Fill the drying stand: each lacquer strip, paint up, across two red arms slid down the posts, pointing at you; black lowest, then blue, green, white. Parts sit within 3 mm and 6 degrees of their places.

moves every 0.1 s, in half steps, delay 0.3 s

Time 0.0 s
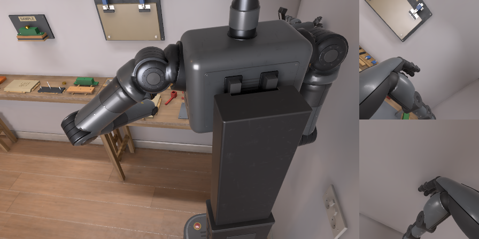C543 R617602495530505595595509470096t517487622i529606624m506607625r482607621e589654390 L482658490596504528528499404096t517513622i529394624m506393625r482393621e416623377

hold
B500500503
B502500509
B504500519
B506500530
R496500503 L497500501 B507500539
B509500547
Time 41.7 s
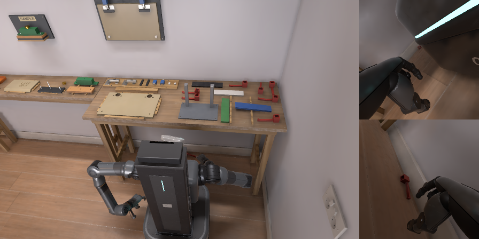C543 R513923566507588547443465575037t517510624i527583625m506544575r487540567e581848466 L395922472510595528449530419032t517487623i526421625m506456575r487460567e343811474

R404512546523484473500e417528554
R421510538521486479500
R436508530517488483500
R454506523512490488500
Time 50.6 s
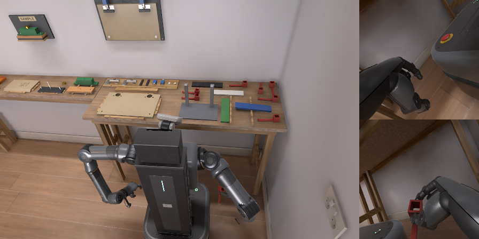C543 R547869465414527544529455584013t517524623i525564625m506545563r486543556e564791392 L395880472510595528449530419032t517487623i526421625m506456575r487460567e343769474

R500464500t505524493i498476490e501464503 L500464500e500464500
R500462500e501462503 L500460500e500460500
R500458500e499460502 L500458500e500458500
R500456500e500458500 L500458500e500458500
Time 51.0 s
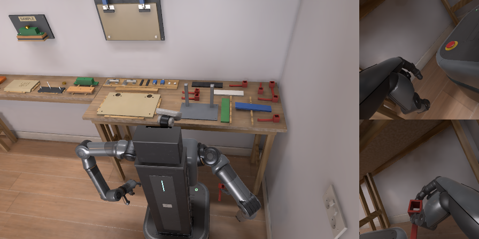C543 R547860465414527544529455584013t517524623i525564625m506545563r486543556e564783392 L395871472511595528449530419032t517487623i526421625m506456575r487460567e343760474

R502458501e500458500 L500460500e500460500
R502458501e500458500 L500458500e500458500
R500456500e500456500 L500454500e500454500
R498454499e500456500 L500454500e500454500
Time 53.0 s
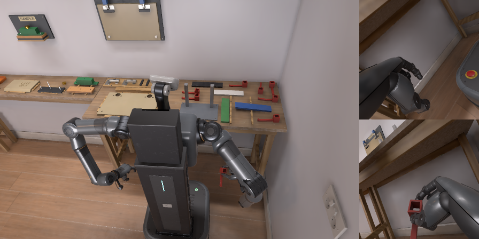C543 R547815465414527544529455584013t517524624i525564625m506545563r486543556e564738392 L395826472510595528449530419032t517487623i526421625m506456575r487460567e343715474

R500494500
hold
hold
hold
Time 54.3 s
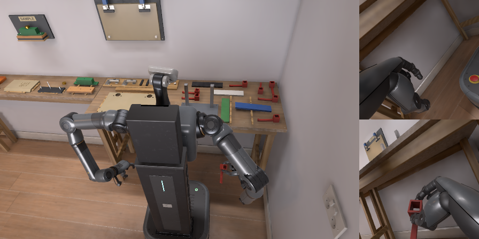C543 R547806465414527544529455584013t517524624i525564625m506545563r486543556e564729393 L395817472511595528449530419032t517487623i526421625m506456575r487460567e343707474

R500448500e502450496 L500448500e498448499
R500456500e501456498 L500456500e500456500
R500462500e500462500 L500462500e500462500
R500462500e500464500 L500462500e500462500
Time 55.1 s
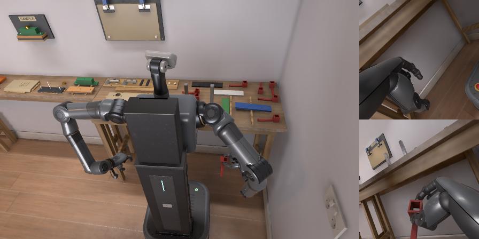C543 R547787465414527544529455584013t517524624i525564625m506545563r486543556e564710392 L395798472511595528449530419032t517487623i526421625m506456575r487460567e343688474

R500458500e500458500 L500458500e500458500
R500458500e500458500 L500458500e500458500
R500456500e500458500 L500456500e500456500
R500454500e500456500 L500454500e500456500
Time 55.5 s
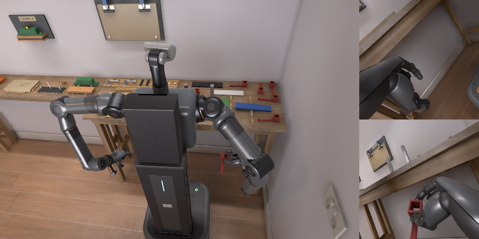C543 R547778465414527544529455584013t517524624i525564625m506545563r486543556e564702392 L395789472510595528449530419032t517487623i526421625m506456575r487460567e343680474

R500458500e500458500 L500458500e500458500
R500460500e502460501 L500460500e500460500
R500462500e500462500 L500462500e500462500
R500460500e500462500 L502462501e500462500
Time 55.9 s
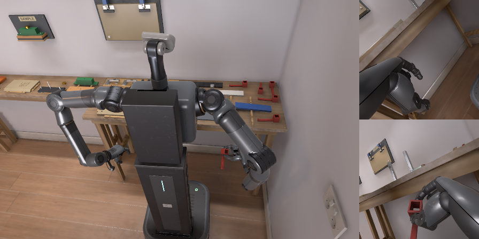C543 R547768465414527544529455584013t517524624i525564625m506545563r486543556e564692392 L395780472511595528449530419032t517487623i526421625m506456575r487460567e343670474

R500460500e500460500 L500460500e500460500
R500460500e500460500 L500460500e500460500
R500460500e500462500 L500460500e500460500
R500462500e500462500 L500462500e500462500
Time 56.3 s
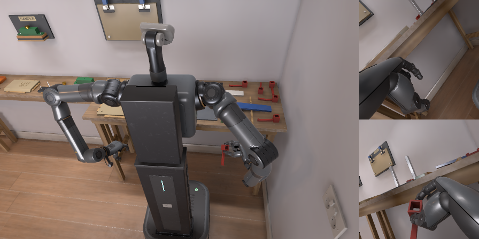C543 R547760465414527544529455584013t517524624i525564625m506545563r486543556e564684392 L395771472510595528449530419032t517487623i526421625m506456575r487460567e343661474

R500462500e500462500 L500462500e500462500
R500460500e500462500 L500460500e500460500
R500460500e500462500 L500462500e500462500
R500462500e499464502 L500464500e500464500
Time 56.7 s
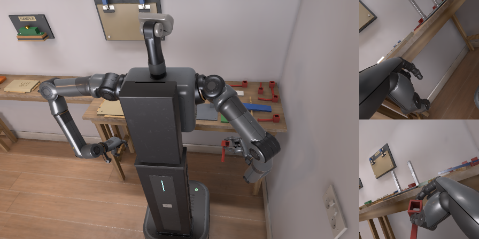C543 R547752465414527544529455584013t517524624i525564625m506545563r486543556e564675392 L395763472511595528449530419032t517487623i526421625m506456575r487460567e343653474

R500460500e499460502 L500460500e500460500
R500456500e502456501 L500454500e500454500
R500458500e502460501 L500458500e500458500
R500460500e500462500 L500460500e500460500
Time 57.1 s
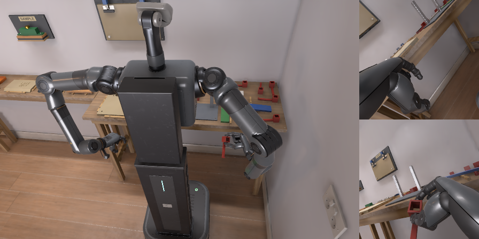C543 R547743465414527544529455584013t517524624i525564625m506545563r486543556e564667392 L395754472510595528449530419032t517487623i526421625m506456575r487460567e343644474

R500460500e500462500 L500460500e500460500
R500462500e500462500 L500462500e500462500
R500460500e500460500 L500460500e500460500
R500460500e500460500 L500460500e500460500
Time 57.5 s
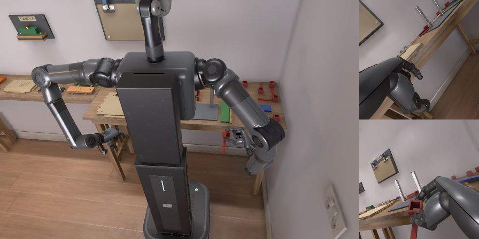C543 R547734465414527544529455584013t517524624i525564625m506545563r486543556e564657392 L395745472510595528449530419032t517487623i526421625m506456575r487460567e343635474

R500460500e500460500 L500460500e500460500
R500462500e500462500 L500462500e500462500
R500462500e500462500 L500462500e500462500
R500462500e499462502 L500462500e500462500
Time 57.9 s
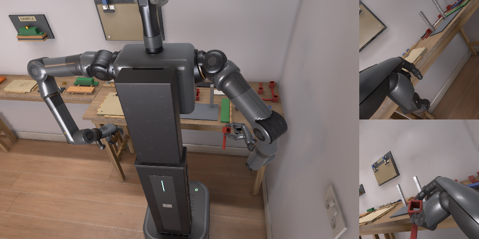C543 R547725465414527544529455584013t517524624i525564625m506545563r486543556e564649392 L395736472510595528449530419032t517487623i526421625m506456575r487460567e343626474

R500462500e499464502 L500464500e501464503
R500468500e498468504 L500468500e501468503
R500474500e498474504 L500474500e502474501
R500480500e499480502 L500480500e500480500
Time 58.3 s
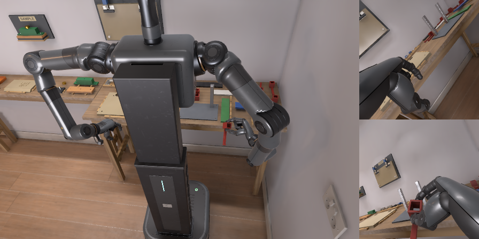C543 R547717465414527544529455584013t517524624i525564625m506545563r486543556e564640392 L395728472510595528449530419032t517487623i526421625m506456575r487460567e343618474

R500486500e502486501 L500486500
R500492500 L500492500
hold
hold
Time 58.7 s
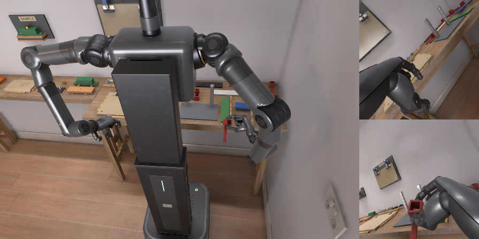C543 R547712465414527544529455584013t517524624i525564625m506545563r486543556e564635393 L395723472511595528449530419032t517487623i526421625m506456575r487460567e343612474

hold
R502498514494498499500
R504496530488496497500
R504492553483494494500
R506488571475492493500
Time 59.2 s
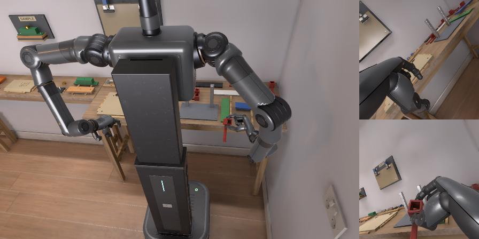C543 R547711465414527544529455584013t517524624i525564625m506545563r486543556e564634393 L395723472511595528449530419032t517487623i526421625m506456575r487460567e343612474

R506480591468492487500
R505472604466494482500
R502464609466498478500
R498458609465504475500
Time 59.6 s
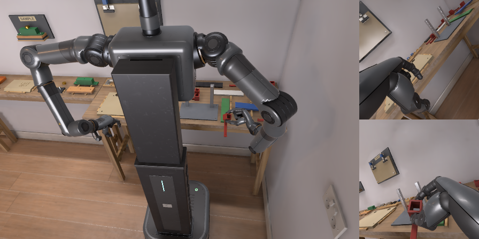C543 R548710475414535536524466591013t517524624i525564625m506545563r486543556e570630395 L395723472511595528449530419032t517487623i526421625m506456575r487460567e343612474

R494452608467508471500
R489450605468510470500
R482452595470512475500
R478460585474514481500
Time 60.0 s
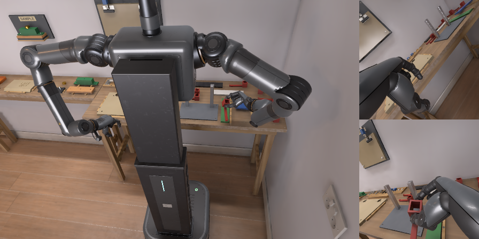C543 R549703501421558521519490598013t517524624i525564625m506545563r486543556e583617405 L395722472510595528449530419032t517487623i526421625m506456575r487460567e343612474

R474470570478514485500
R473478554483512490500
R477484536489510495500
R484490521494508499500
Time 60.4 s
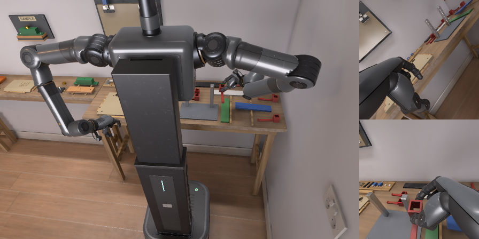C543 R546694519432572514526506596013t517524624i525564625m506545563r486543556e591610417 L395723472511595528449530419032t517487623i526421625m506456575r487460567e343612474

R491496509
hold
hold
R489500504501500498500
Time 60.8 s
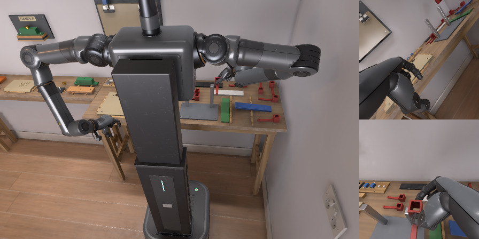C543 R541691528436576511533514593013t517524624i525564625m506545563r486543556e595608427 L395722472511595528449530419032t517487623i526421625m506456575r487460567e343612474

R481502509
R475506511499502497500e500526515
R473512510499502497500e499532513
R481516507e497532507
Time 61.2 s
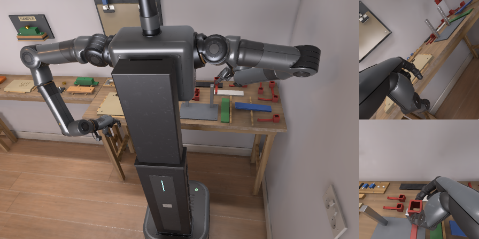C543 R540691528437577511534514593013t517524624i525564625m506545563r486543556e595610428 L395722472510595528449530419032t517487623i526421625m506456575r487460567e343611474

R494520504e496528500
R500520500e496520498
R498516499e498514499
hold
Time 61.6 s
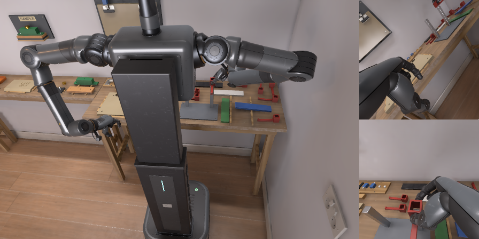C543 R534694530438577512535514593013t517524624i525564625m506545563r486543556e594616430 L395723472511595528449530419032t517487623i526421625m506456575r487460567e343612474

R501502498
hold
hold
R500512500
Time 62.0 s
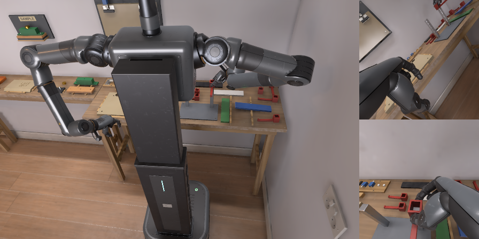C543 R534697531438577512535514593013t517524624i525564625m506545563r486543556e594619430 L395722472510595528449530419032t517487623i526421625m506456575r487460567e343611474

R499526502
R499544502
R502558501
R501570503
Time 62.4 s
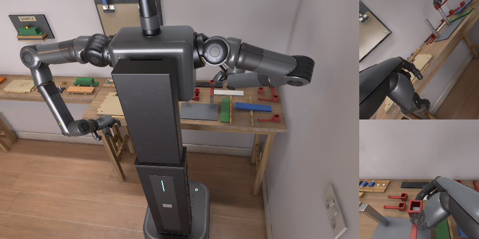C543 R534698531438577512535514593013t517524624i525564625m506545563r486543556e594620430 L395722472511595528449530419032t517487623i526421625m506456575r487460567e343611474

R501574503
R499574502
R500572500
R499564502
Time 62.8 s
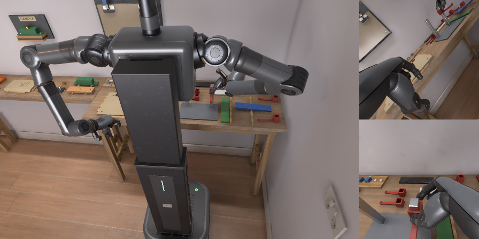C543 R534710531438577512535514593013t517524624i525563625m506545563r486543556e590631429 L395722472511595528449530419032t517487623i526421625m506456575r487460567e343611474

R499554502
R502544501
R502536501
R499526502
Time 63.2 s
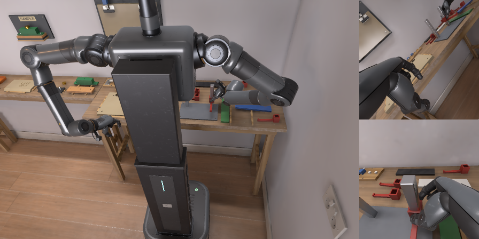C543 R534726531438577512535514593014t517524624i525563625m506545563r486543556e584642429 L395722472511595528449530419032t517487623i526421625m506456575r487460567e343611474

R499518502
hold
hold
hold
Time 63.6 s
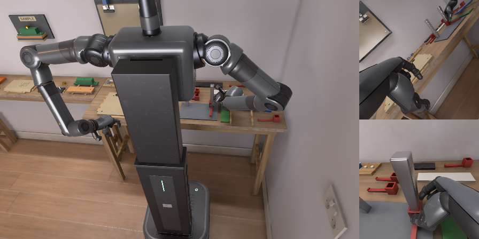C543 R534734531438577512535514593014t517524624i525563625m506545563r486543556e581648430 L395722472511595528449530419032t517487623i526421625m506456575r487460567e343611474

R500502500t502512498i499487496
Rt500501500i500499500
R499502502500500500500t500499500i500501500
Rt500499500i500502500
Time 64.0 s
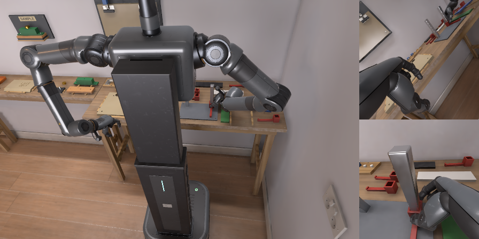C543 R534735531438577512535514593014t517524624i525563625m506545563r486543556e580648430 L395722472511595528449530419032t517487623i526421625m506456575r487460567e343611474

R500500500t500499500i500502500
Rt501498500i500503500
Rt501493500i501509500m500499504r500499504
R503498499t501488499i501514500m500500506r500498506
R510488498i501514500m500500506r500498507
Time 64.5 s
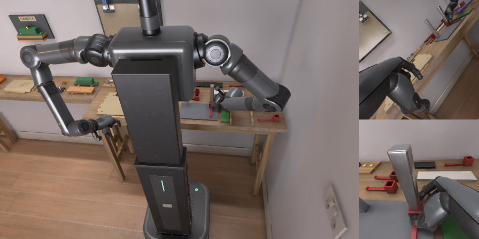C543 R534735531438577512535514593018t516521624i525565625m506545563r486543556e580649430 L395722472511595528449530419032t517487623i526421625m506456575r487460567e343611474

R520472496t500495500i501509500m500500506r500499505
R535454496500502500500m500500505r500500504
R547444504501508498500m500499504r500500503
R541452539500524496500e506488496
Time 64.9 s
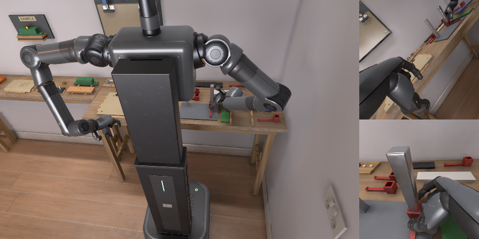C543 R535734531438577512535514593034t517511623i526578625m506545569r487541562e581648430 L395722472511595528449530419032t517487623i526421625m506456575r487460567e343611474

R532468574497544492500e476540509
R522482594496556489500e450578521
R520490600497560488500e434590538
R529490593496558489500
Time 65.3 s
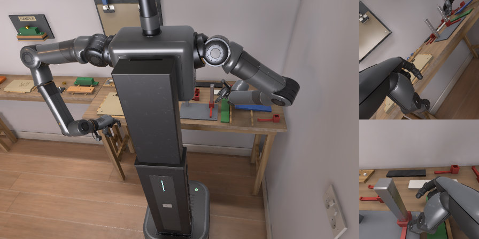C543 R543724534440578517543513589037t517509624i527582625m506544574r487540566e585641428 L395722472511595528449530419032t517487623i526421625m506456575r487460567e343611474

R544486586494560489500
R560486574493560490500
R572486564493560492500e460536576
R581496549491558491500e470524574
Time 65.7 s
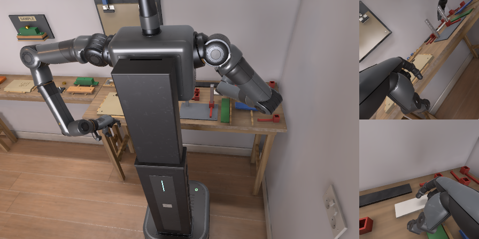C543 R551721557460584538580511559037t517510624i527582625m506543574r487540567e570660440 L395722472511595528449530419032t517487623i526421625m506456575r487460567e343611474

R585504535491558491500e471518572
R585512522490556493500e472510569
R581516516491552496500e476502566
R570516511493544497500
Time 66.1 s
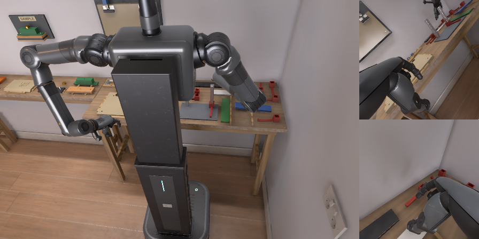C543 R565719568481587544597509524037t517510624i527582625m506543574r487540567e565665451 L395722472511595528449530419032t517487623i526421625m506456575r487460567e343612474

R557514505492534498500
R541510502494524499500
R526508501496516498500
R513504500
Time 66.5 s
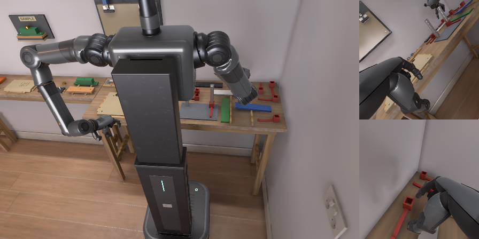C543 R583722572500591542599507486037t517510624i527582625m506543574r487540567e560666465 L395722472511595528449530419032t517487623i526421625m506456575r487460567e343611474

R504500500500502500500
hold
hold
hold
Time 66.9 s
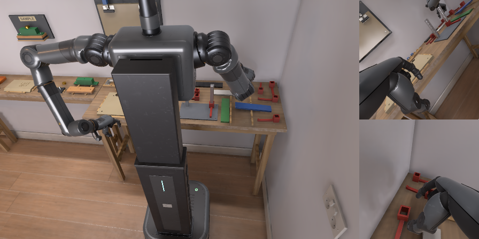C543 R590724572506592539596506473037t517510624i527582625m506543574r487540567e558666470 L395722472511595528449530419032t517487623i526421625m506456575r487460567e343611474

R500502500 L500496500
Re498488504 L500486500e500486500
Re497476505 L500478500e500478500
Re494470508 L500472500e500472500
R500502500e491468509 L500468500e500468500
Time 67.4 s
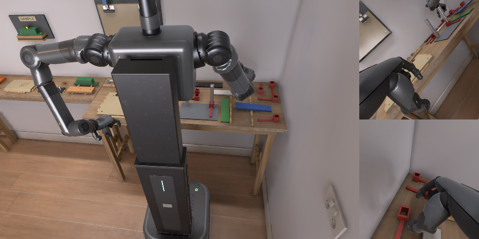C543 R590724572505592539596506473037t517510624i527582625m506543574r487540567e558666470 L395722472511595528449530419032t517487623i526421625m506456575r487460567e343611474

Re491464509 L500464500e500464500
Re491466509 L500466500e500466500
Re491468509 L500468500e500468500
R500498500e491472509 L500472500e500474500
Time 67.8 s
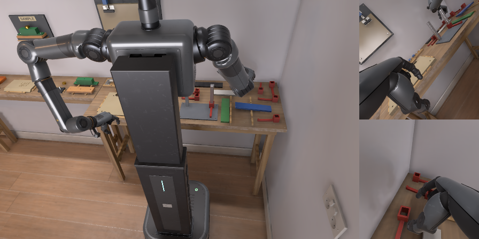C543 R590724572505592539596506473037t517510624i527582625m506543574r487540567e557660472 L395716472511595528449530419032t517487623i526421625m506456575r487460567e343605474

Re495478506 L501478498e500480500
L500488500
L500496500
hold
